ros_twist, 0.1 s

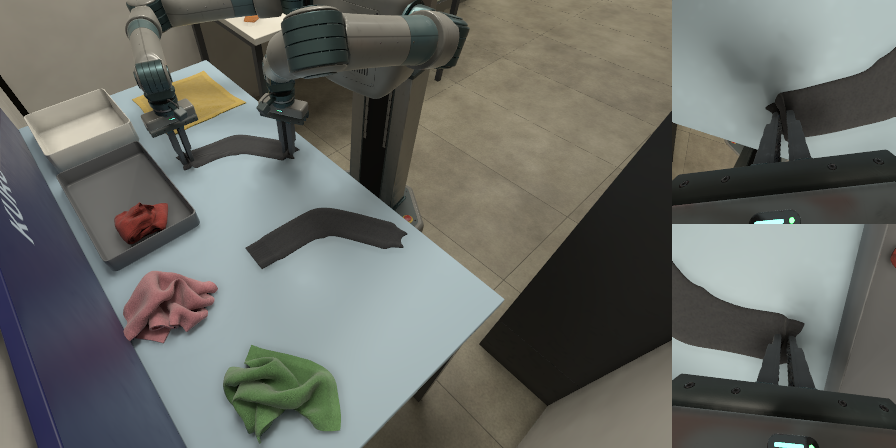R 566 -261 15, 0 0 -100, 97 -23 0, 11. L 345 -53 14, 0 0 -100, 33 -95 0, 10. Base. Camera 944 610 765, -48 -39 -79, -63 78 0

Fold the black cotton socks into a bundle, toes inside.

right_twist: {linear: {x: -0.007, y: 0.008, z: 0.000}, angular: {x: 0.03, y: -0.04, z: 0.01}}
right_gripper: {position: 0.008}
left_twist: {linear: {x: 0.005, y: -0.014, z: 0.000}, angular: {x: 0.00, y: 0.00, z: 0.00}}
left_gripper: {position: 0.007}
cmd_vel: {linear: {x: 0.000, y: 0.000}, angular: {z: 0.00}}
